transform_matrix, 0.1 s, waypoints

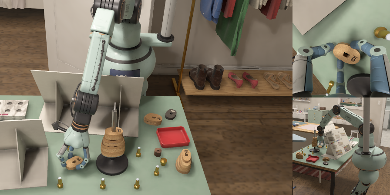R 603 -230 23, 15 -22 -96, -52 81 -26, 44, tips 0 -26 145, 29 14 146, -29 13 146. Base. Camera 1527 -155 991, -80 15 -58, 12 99 9
matrix: -0.841 -0.521 0.147 0.603 -0.541 0.812 -0.220 -0.230 -0.005 -0.265 -0.964 0.023; gripper: 0.044; thumb: 0.000 -0.026 0.145; index: 0.029 0.014 0.146; middle: -0.029 0.013 0.146
base: 0.000 0.000 0.000

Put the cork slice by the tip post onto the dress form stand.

matrix: -0.839 -0.523 0.150 0.603 -0.544 0.809 -0.223 -0.230 -0.005 -0.268 -0.963 0.083; gripper: 0.029; index: 0.021 0.013 0.144; middle: -0.021 0.012 0.144
base: 0.001 0.000 0.000
